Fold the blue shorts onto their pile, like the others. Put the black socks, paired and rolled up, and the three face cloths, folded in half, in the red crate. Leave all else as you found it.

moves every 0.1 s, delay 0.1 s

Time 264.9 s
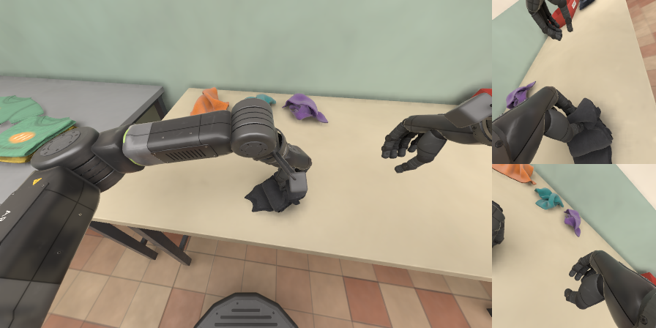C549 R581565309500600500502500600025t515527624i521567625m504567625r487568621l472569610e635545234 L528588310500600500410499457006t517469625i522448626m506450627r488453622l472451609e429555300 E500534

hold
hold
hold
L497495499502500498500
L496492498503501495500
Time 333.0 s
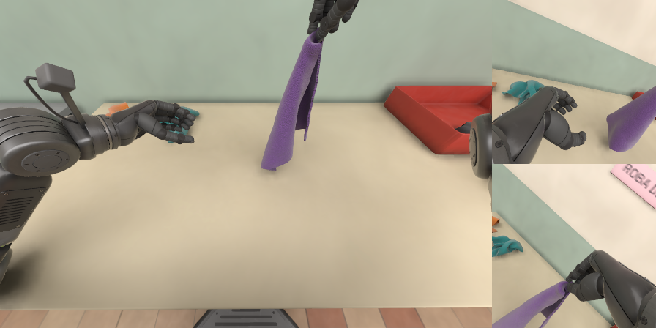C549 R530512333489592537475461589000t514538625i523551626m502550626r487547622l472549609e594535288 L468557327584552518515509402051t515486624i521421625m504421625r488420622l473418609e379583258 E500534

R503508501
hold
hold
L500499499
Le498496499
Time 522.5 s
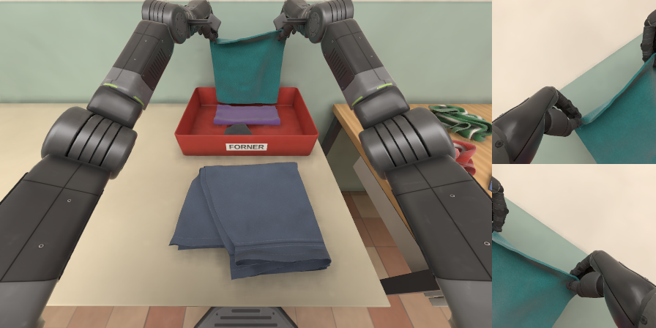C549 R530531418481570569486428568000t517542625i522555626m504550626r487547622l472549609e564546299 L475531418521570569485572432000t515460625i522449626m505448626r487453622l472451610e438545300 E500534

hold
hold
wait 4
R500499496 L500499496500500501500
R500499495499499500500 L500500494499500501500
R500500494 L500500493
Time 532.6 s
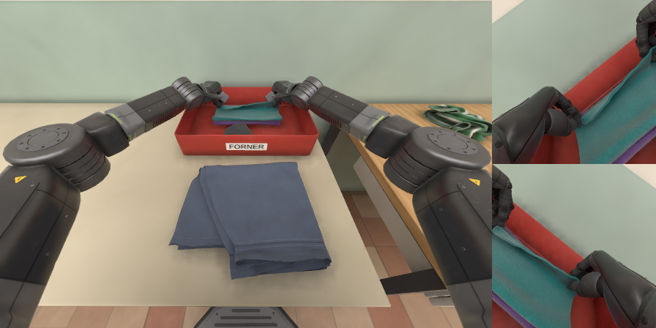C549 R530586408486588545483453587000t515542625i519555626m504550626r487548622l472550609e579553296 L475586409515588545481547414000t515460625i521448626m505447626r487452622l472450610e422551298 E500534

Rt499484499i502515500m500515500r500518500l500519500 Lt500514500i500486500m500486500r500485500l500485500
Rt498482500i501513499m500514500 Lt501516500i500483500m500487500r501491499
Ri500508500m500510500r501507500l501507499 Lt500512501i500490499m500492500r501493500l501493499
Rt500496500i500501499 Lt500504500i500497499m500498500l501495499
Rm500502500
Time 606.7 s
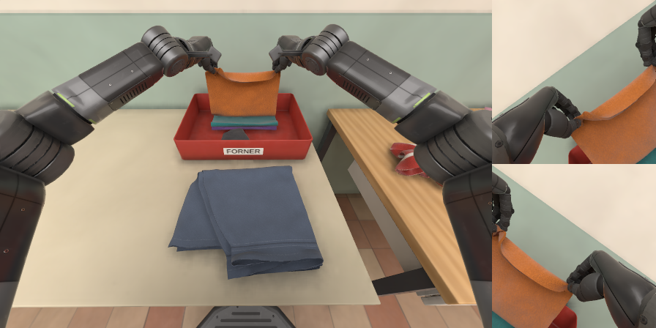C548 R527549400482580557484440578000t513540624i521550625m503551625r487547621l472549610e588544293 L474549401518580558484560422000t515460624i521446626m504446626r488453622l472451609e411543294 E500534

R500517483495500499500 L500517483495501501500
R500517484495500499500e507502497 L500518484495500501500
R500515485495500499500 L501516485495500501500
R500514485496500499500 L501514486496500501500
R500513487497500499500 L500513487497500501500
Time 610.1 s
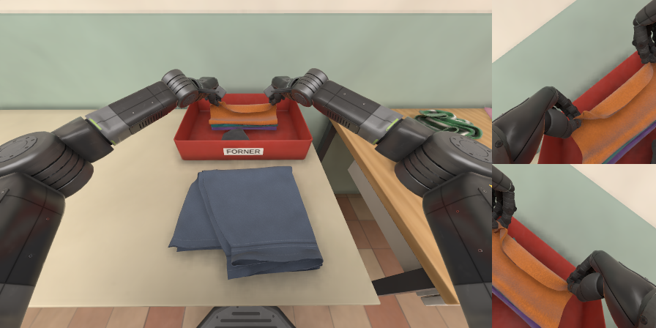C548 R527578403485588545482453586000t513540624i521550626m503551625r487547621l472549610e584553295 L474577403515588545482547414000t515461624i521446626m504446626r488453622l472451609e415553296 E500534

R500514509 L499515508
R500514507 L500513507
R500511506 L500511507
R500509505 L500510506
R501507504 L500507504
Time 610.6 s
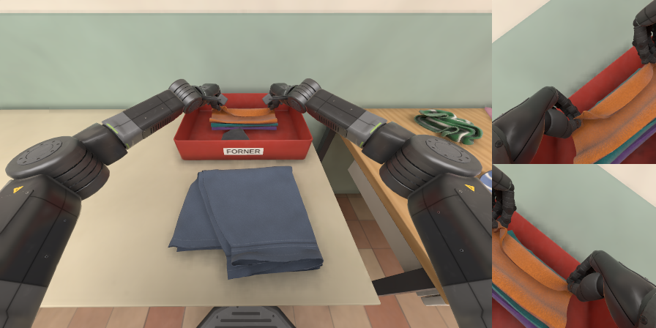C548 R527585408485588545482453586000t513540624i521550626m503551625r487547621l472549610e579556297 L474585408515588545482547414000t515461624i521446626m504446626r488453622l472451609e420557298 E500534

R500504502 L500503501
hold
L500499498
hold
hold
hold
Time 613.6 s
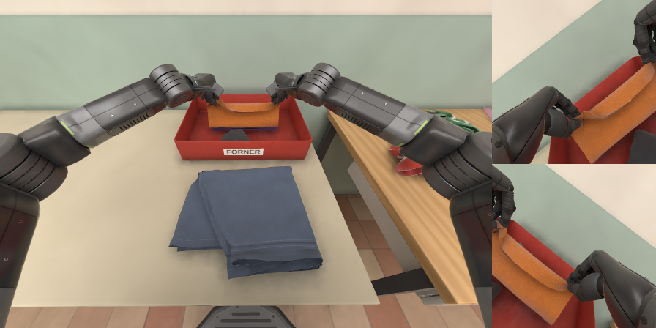C548 R527569391485588546482452586000t513540624i521550626m503551625r487547621l472549610e593551292 L473569391515588546482548414000t515461624i521446626m504446626r488453622l472451609e406551293 E500534

R500510511 L500510511499500500500
R500511511499500500500 L500511512
R500512512 L500511512499500500500
R499513512 L500513512
R500515512 L500515511e511504505
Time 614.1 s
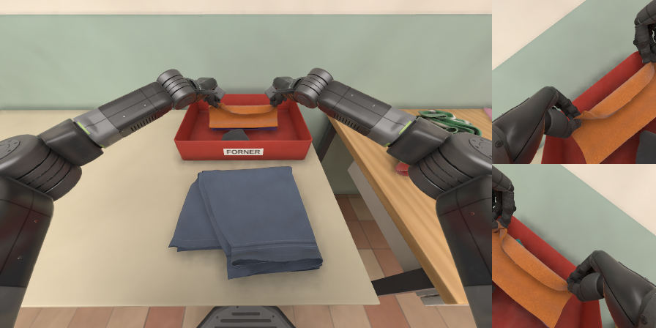C548 R527576398485588544482453587000t513540624i521550626m503551625r487547621l472549610e588553294 L474576398515589544482546413000t515461624i521446626m504446626r488453622l472451609e411553295 E500534

R500516511 L500516510
R501515510e489505504 L500514510
R500513508e490503504 L500514509
R500511507 L500512507
R500511506 L500511506
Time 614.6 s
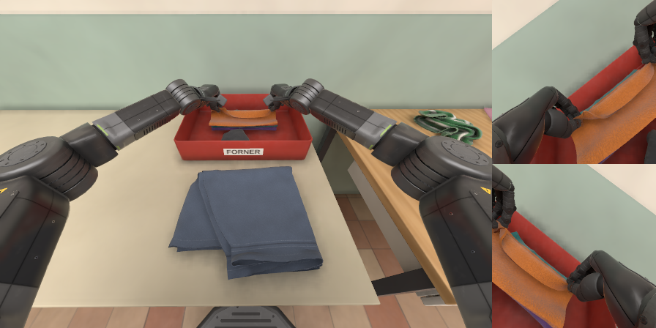C548 R527584403485588545482453587000t513540624i521550626m503551625r487547621l472549610e584555295 L474585403515589544482546413000t515461624i521446626m504446626r488453622l472451609e415556296 E500534

R500508505 L499508505
R500505502 L500504502
L500500499
hold
hold
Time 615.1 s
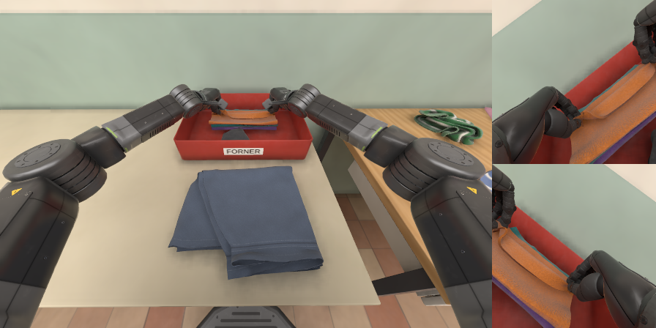C548 R527587405485588545482453587000t513540624i521550626m503551625r487547621l472549610e582557296 L474587405515588544482546413000t515461624i521446626m504446626r488453622l472451609e417557297 E500534

hold
Rt506529486i498483492m502493496r500502500l500502500 Lt504471486i499518492m500509495r500498500l500499500
Rt504513494i500497498m501502498r500508501l498509501 Lt502487494i500505497m500500498r499493500l499493501
Rt502493500i500512500m501511500r500515501l499517500 Lt500506499i500492499m500490499r500483500l499483501
Rt501486500i499512499m500511499r500520501l500517500 Lt500513500i500486500m500489499r500485500l500481500
Rt502483501i499517499m501514500r500514500l501510499 Lt500516501i500487499m500488500r501491499
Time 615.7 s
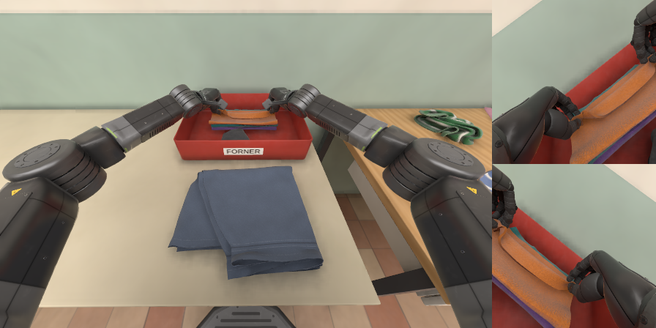C548 R527587405485588545482453587013t515533624i521560625m504561624r487564622l472565610e582557296 L473587405515588544482546413016t515467623i521436626m504437625r487438622l471434610e417557297 E500534

Rt501488501i499511500m500509501r500507499l501507499 Lt500512501m500493500r500493500
Rt500496500i500506500m500505501 Lt500504500i500498499m500497500l501498500
Ri500500501 Li500501500
Rt500501500i500499500m500499500 Lt500499500
hold
hold
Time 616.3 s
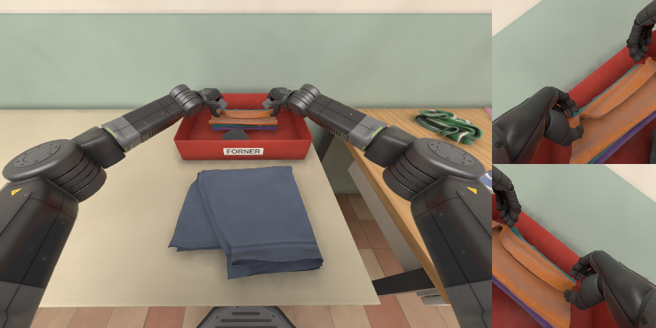C548 R527587405485588545482453587027t515526624i521567625m504567625r487568621l472570609e582557296 L473587405515588544482546413028t515474624i521432625m504432625r487432622l472430610e417557297 E500534

hold
R500496499 L500496499501500500500
R500491500502500500500 L500492501502500500500
R500486501503500501500 L500487502503500500500
R500484501504500501500 L500483501504501500500
R501481500504501501500 L500481500504501499500
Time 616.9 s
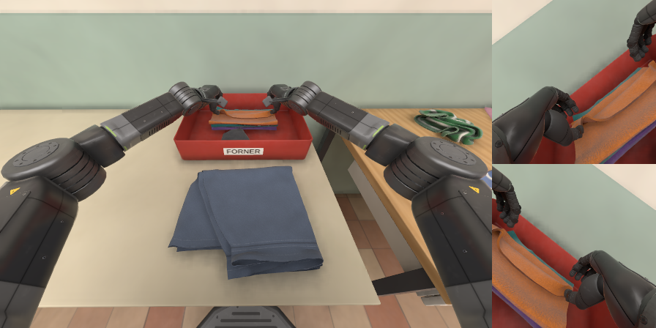C548 R527582406485587548482450585027t515526624i521568625m504567625r487568621l472570609e582556296 L473583406516587547481550415028t515474624i521432625m504432625r487432622l472430610e417556297 E500534

R500480499 L500480499503500499500
R500478497502500500500 L501479497502500500500
R500477495 L501477495502500500500
R501478494501500500500 L500478494e497489499
R500480493501500501500 L500480493501500500500
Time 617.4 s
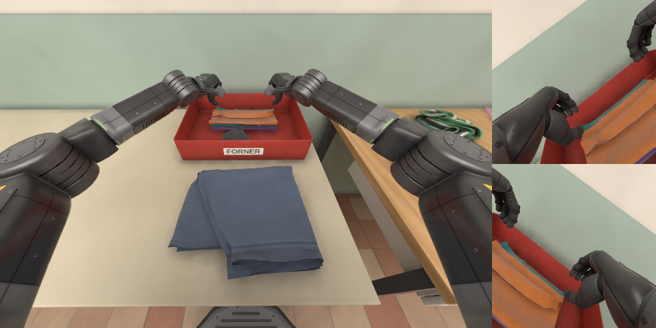C548 R527572405485585551483447583027t515526624i521568625m504567625r487568621l472570609e584552295 L474572405516585551482553417028t515474624i521432625m504432625r487432622l472430610e415552296 E500534

R499483493 L500483493501500500500
R500485493501500500500 L500485493
R500489494501500500500e502494499 L500489494501500500500
hold
L500498498
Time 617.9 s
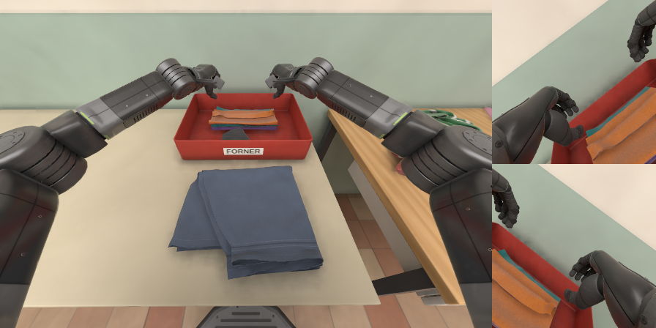C548 R527566403484584552483446582027t515526624i521568625m504567625r487568621l472570609e586549294 L473566403516584552482554418028t515474624i521432625m504432625r487432622l472430610e413550296 E500534

L500499499
hold
hold
hold
R500503496 L501502496499500500500
R501507495499500500500 L501507494
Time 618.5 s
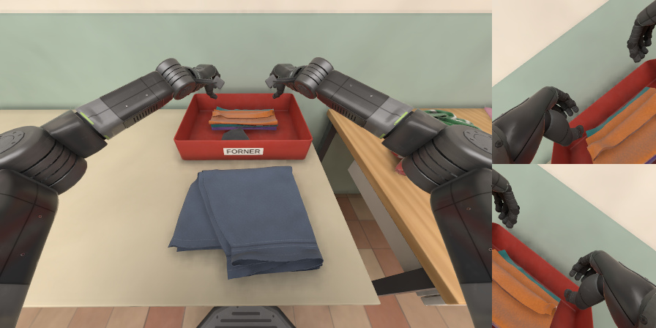C548 R527566402484584552483446582027t515526624i521568625m504567625r487568621l472570609e586550294 L474566403516584552482554418028t515474624i521432625m504432625r487432622l472430610e413550295 E500534

R502512494498500499500 L502512493498500500500
R502513495497500499500 L502514494497500500500
R501516495497500499500 L503516494496500500500
R501517496497500499500 L502517495496500500500
R501518497496500499500 L502518496497500501500
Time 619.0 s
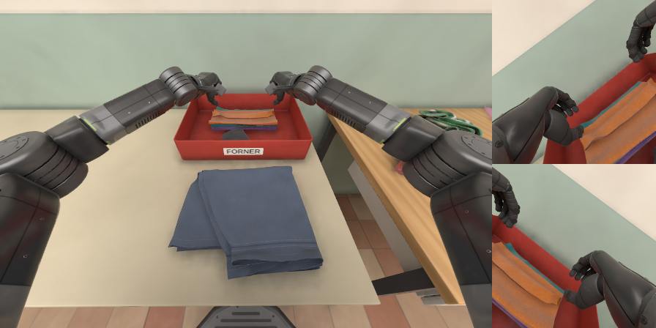C548 R528574400485586548483450585027t515526624i521568625m504567625r487568621l472570609e588553294 L475574400516586548482550415028t515474624i521432625m504432625r487432622l472430610e412553295 E500534

R500518499 L501519497497500501500
R499519501498500500500 L501519499
R500519503 L500518502e505507502
R500515505e493505502 L500516504e506506502
R500513505 L500514505e507506502
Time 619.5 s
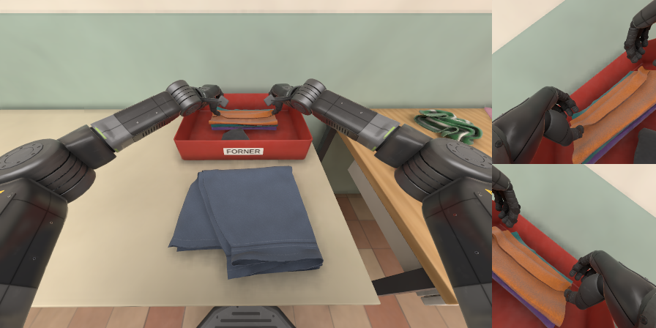C548 R528584401485588545482453587027t515526624i521568625m504567625r487568621l472570609e586557294 L475584400515588545481547414028t515474624i521432625m504432625r487432622l472430610e413557296 E500534

R500509506 L500510506
R500507507 L500506506
R500503506 L500503506
R500500505 L500501505
R500499504 L500499505
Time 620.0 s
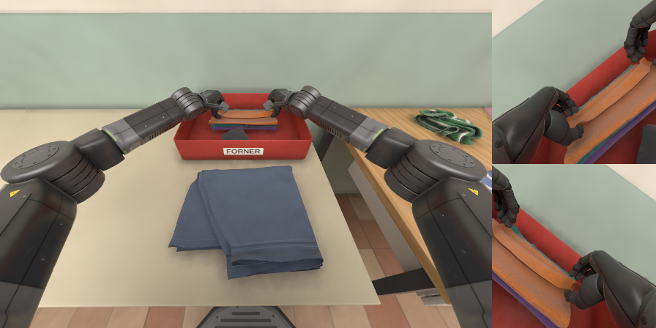C548 R528588405485588545482453587027t515526624i521568625m504567625r487568621l472570609e582558296 L475588404515588545481547414028t515474624i521432625m504432625r487432622l472430610e417558297 E500534

R500498505 L500499506
R500499506 L500499508
R500499507 L500499508
R500498508 L500497509
R499497508 L500497509
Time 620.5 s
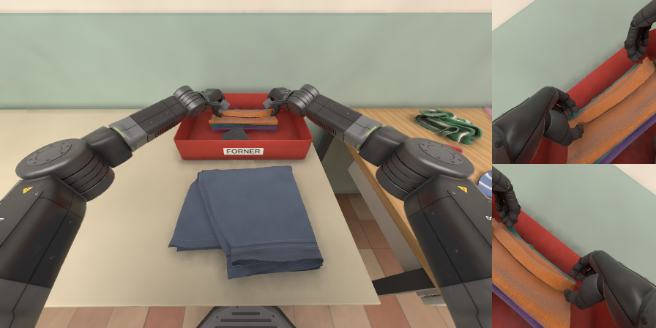C548 R528588409485588545482453587027t515526624i521568625m504567625r487568621l472570609e577557297 L475589408515588544481547414028t515474624i521432625m504432625r487432622l472430610e422557298 E500534

R500498508 L500495509
R500498509 L499494509
R500497509 L500493509
R499497508 L501494508
R500497507 L500493507
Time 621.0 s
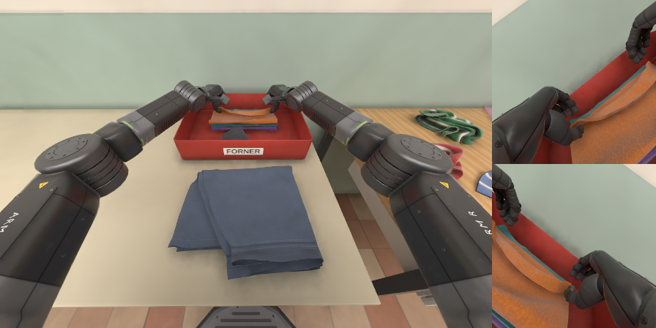C548 R528588415485588545482453587027t515526624i521568625m504567625r487568621l472570609e569557299 L475586414516588545481547414028t515474624i521432625m504432625r487432622l472430610e430556300 E500534

R500496506 L500493507
R500495505 L500494506
R500495503 L500495505
R500495502 L500495504
R500495501 L500496502
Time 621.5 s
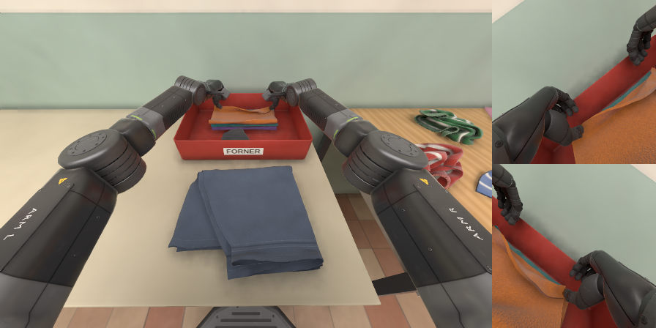C548 R528586418485588545482453587027t515526624i521568625m504567625r487568621l472570609e560555300 L475584418516588544481547414028t515474624i521432625m504432625r487432622l472430610e440555301 E500534

L500497499
hold
hold
hold
hold
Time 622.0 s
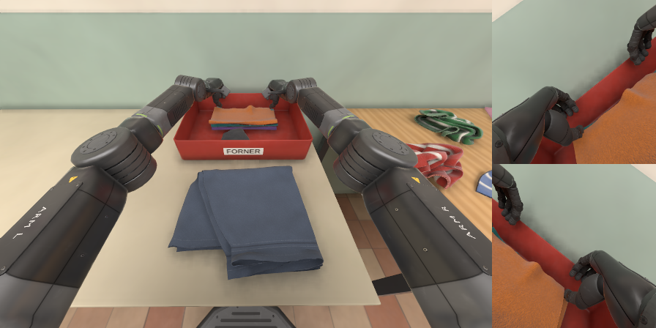C548 R528586419485588545482453587027t515526624i521568625m504567625r487568621l472570609e558555300 L475584420515588545481547414028t515474624i521432625m504432625r487432622l472430610e442554301 E500534

R500497495 L500495496
R500495494 L500492496501500500500
R500494493 L500489495502500500500
R499494492 L500489494502500500500
R499495491 L499488494502499499500
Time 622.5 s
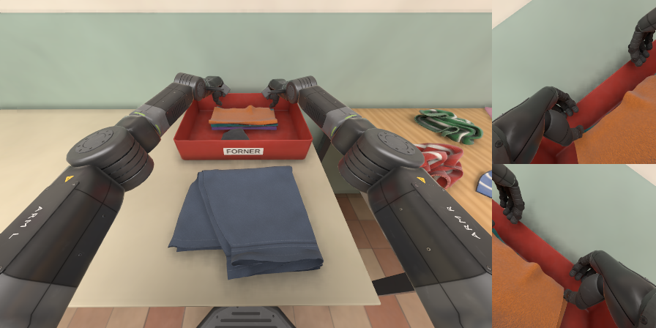C548 R527584418485588545482453587027t515526624i521568625m504567625r487568621l472570609e562555300 L475580419515587546481549415028t515474624i521432625m504432625r487432622l472430610e438553301 E500534

R498496491 L500488493
R498498491500499500500 L500487492501500500500
R497499491e508498499 L500487490e488492498
R496500490 L499487489
R495500490 L500487487
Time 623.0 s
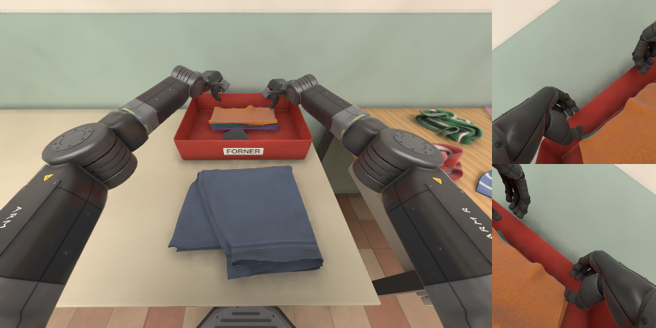C548 R526584415485588545482453586027t515526624i521568625m504567625r487568621l472570609e569553299 L475575417515586548482550415028t515474624i521432625m504432625r487432622l472430610e431550300 E500534

R496501490 L500487486
R497502491 L500488486
R498503492 L500489486
R497505493 L501490486
R498506494 L500491487
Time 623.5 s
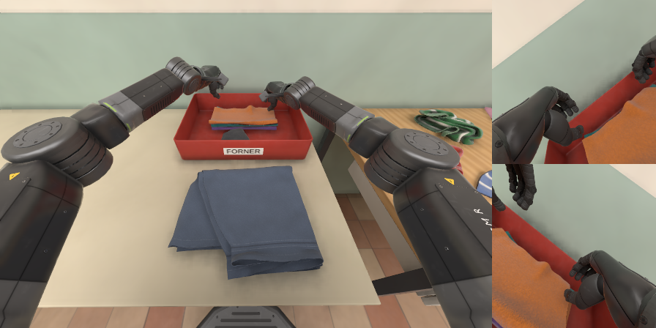C548 R524585411485588545482453586027t515526624i521568625m504567625r487568621l472570609e573554298 L475569411515586548482550415028t515474624i521432625m504432625r487432622l472430610e422547298 E500534

R499506495 L500492487
R500505496 L500493488
R500503497 L500494489
R500503498 L501495490
R500503498 L501496491
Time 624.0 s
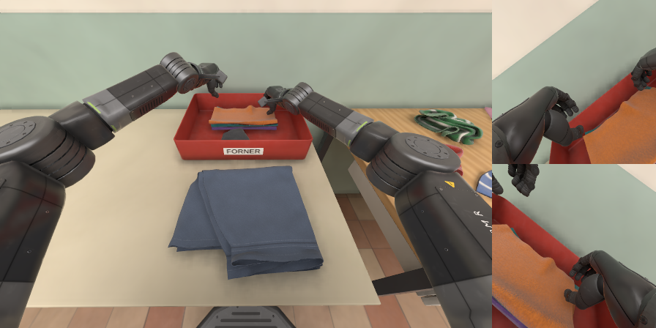C548 R524588410485588545482453586027t515526624i521568625m504567625r487568621l472570609e574556298 L475566405516586548482550415028t515474624i521432625m504432625r487432622l472430610e417546297 E500534

hold
L500498497
hold
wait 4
R500499497
hold
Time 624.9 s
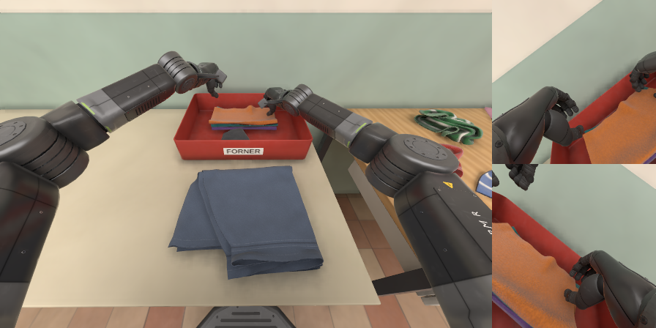C548 R524589410485588545482453586027t515526624i521568625m504567625r487568621l472570609e574556298 L475566404516587548482550415028t515474624i521432625m504432625r487432622l472430610e416546296 E500534

hold
hold
R500500498
R500501498
R500501498
R500501498
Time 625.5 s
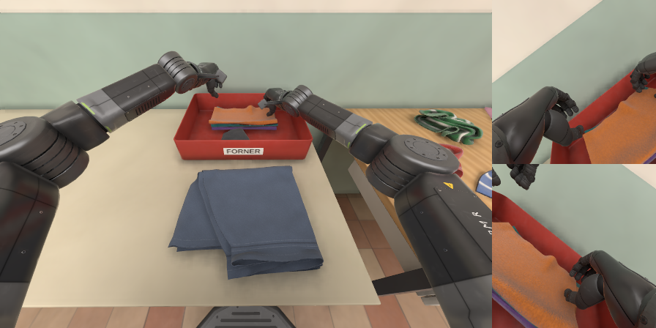C548 R524590410485588545482453586026t515526624i521568625m504567625r487568621l472570609e574557298 L475566404516587548482550415028t515474624i521432625m504432625r487432622l472430610e416546296 E500534

R501500497
R502500495
R502499494
R503499493
R503498493
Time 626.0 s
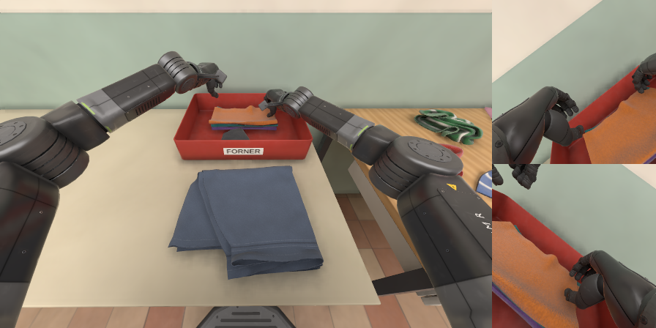C548 R525590408485588545482453586025t515527624i521568625m504567625r487568621l472570609e577557297 L475566404516587548482550415028t515474624i521432625m504432625r487432622l472430610e416546296 E500534

R503499492t499498501
R503499493
R503499493
R502498494
R502498495t499498500
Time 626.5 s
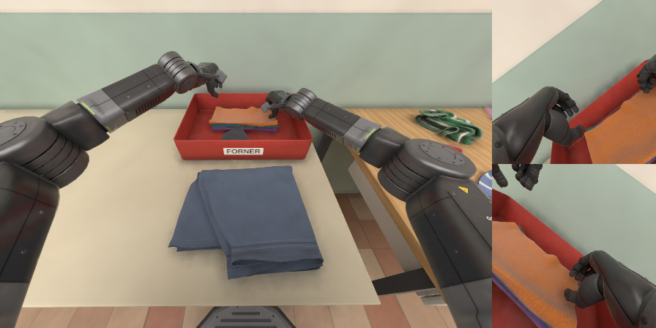C548 R526590405485588545482453586026t515527625i521568625m504567625r487568621l472570609e581558296 L475566404516587548482550415028t515474624i521432625m504432625r487432622l472430610e416546296 E500534

hold
R500499497
R500499498
hold
hold
R500494498e497494501
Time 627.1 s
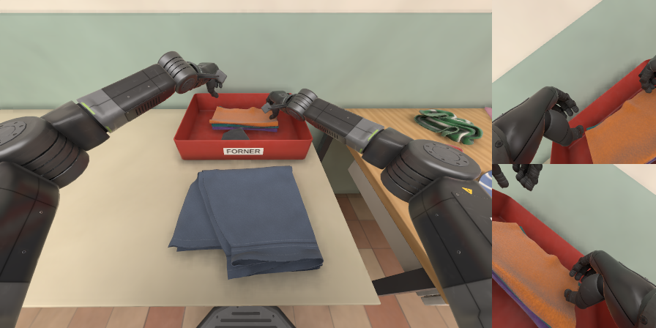C548 R526590405485588545482453586026t515526625i521568625m504567625r487568621l472570609e581558296 L475566404516587548482550415028t515474624i521432625m504432625r487432622l472430610e416546296 E500534

R500488498
R500482498
R500482498t501500500
R500478499501500500500
R499476498t501501500
